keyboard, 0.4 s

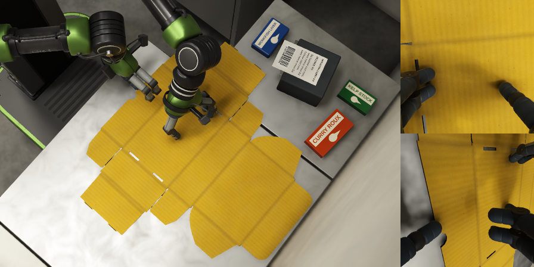R -126 1217 418, 46 79 -40, 60 -61 -52, 51, tips 0 -38 132, 12 31 131, -12 31 131. L -13 1229 346, 18 97 -18, -78 3 -63, 80, tips 0 49 146, 12 -48 147, -12 -47 146. Base. Camera 2030, 1 97 25, 100 -1 0

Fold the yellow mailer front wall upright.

R> d6 r20 s5 x17 thumb 0 3 -2 L> z6
